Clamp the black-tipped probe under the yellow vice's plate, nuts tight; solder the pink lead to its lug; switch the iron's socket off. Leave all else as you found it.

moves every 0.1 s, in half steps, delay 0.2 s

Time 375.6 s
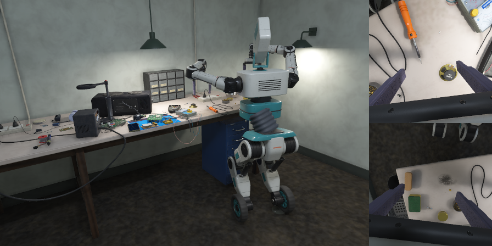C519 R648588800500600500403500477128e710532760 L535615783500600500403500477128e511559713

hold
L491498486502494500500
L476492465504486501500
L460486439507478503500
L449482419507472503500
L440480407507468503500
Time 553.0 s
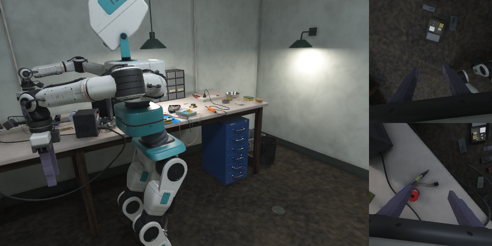C519 R279604592500600500464500407090e339532636 L387610429500600501465500594060e461531418

hold
R500500500
hold
hold
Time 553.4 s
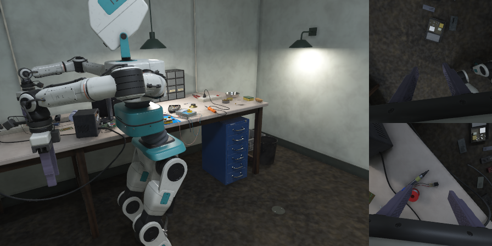C519 R279604592500600500464500407090e339532636 L388610429500600501465500594060e461531418

hold
hold
hold
hold
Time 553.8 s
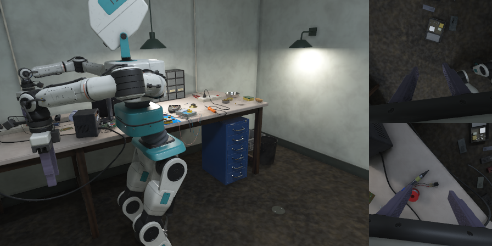C519 R279604592500600500464500407090e339532636 L388610429500600501465500594060e461531418

done
